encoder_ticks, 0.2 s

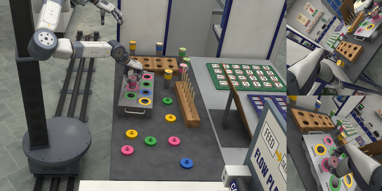R joints -40 58 16 117 54 -39 0, 377 -408 112, 3 0 -100, 97 26 3, 34, tips 15 22 124, 24 72 125, 6 71 125, -10 43 56, -22 42 51. L joints 23 31 -63 142 -1 -85 36, 370 25 229, 28 -1 -96, -78 58 -23, 96, tips 15 12 123, 21 -106 124, 4 -106 125, -13 -107 122, -28 -104 102. Torso joints 851. Base. Camera -42 -1690 953, 29 77 -57, 95 -30 7
1590,2704,2227,3381,2659,1602,2054,34,15,22,124,24,72,125,6,71,125,-10,43,56,-22,42,51,2307,2403,1334,3664,2042,1084,2453,96,15,12,123,21,-106,124,4,-106,125,-13,-107,122,-28,-104,102,851,0,0,2048

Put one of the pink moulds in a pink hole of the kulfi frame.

1601,2699,2210,3370,2654,1611,2049,20,15,29,123,23,69,125,6,68,125,-11,43,56,-22,42,51,2307,2404,1334,3664,2043,1085,2453,96,15,12,123,21,-106,124,4,-106,125,-13,-107,122,-28,-104,102,851,0,0,2048
